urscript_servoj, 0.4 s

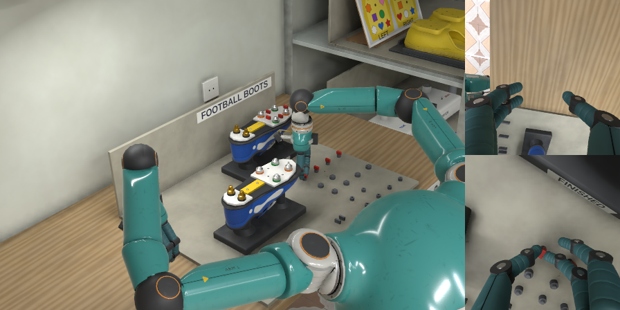R joints 127 53 -87 75 -77 87 -87, 612 -132 37, 0 0 -100, 73 -68 0, 13, tips 0 -10 146, 12 33 147, -12 8 146. L joints 141 122 -83 114 -68 112 49, 349 458 177, 0 -1 -100, 91 41 0, 62, tips 0 40 145, 12 -39 146, -12 -39 147. Torso joints 333. Base. Camera -741 850 1076, 76 -42 -50, -51 -86 -5
servoj([2.2092, 0.9191, -1.5179, 1.3155, -1.3358, 1.5187, -1.5268]) # right
rq_move(229) # right
set_thumb([0.000, -0.010, 0.146]) # right
set_index([0.012, 0.033, 0.147]) # right
set_middle([-0.012, 0.008, 0.146]) # right
servoj([2.4682, 2.1374, -1.4456, 1.9835, -1.1819, 1.9569, 0.8559]) # left
rq_move(129) # left
set_thumb([0.000, 0.040, 0.145]) # left
set_index([0.012, -0.039, 0.146]) # left
set_middle([-0.012, -0.039, 0.147]) # left
set_torso([0.333])
set_base([0.000, 0.000, 0.0000])

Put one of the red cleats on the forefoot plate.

servoj([2.2162, 0.9201, -1.5144, 1.3125, -1.3317, 1.5280, -1.5284]) # right
rq_move(255) # right
set_thumb([0.000, -0.006, 0.145]) # right
set_index([0.012, 0.037, 0.146]) # right
set_middle([-0.012, 0.001, 0.143]) # right
rq_move(128) # left
set_thumb([0.000, 0.041, 0.145]) # left
set_base([0.000, 0.000, 0.0002])
